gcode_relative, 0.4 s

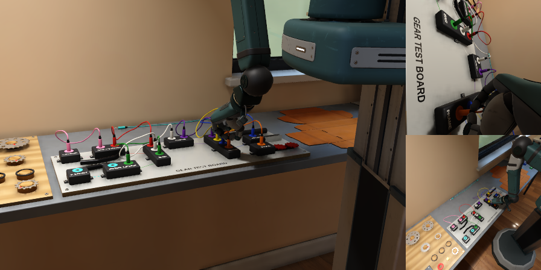R 207 -358 55, -25 -34 -91, 80 -60 0, 0, tips 16 35 107, 19 53 108, 6 45 63. Base. Camera 338 751 426, -5 -95 -31, -100 4 2

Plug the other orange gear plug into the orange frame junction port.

G91 G1 X2.8 Y2.2 Z13.4 A0.2 B-0.1 C0.5 S5.3
M100 (thumb) -2.6 -24.4 14.3
M100 (index) -5.0 26.9 13.5
M100 (middle) 0.0 -1.1 5.8
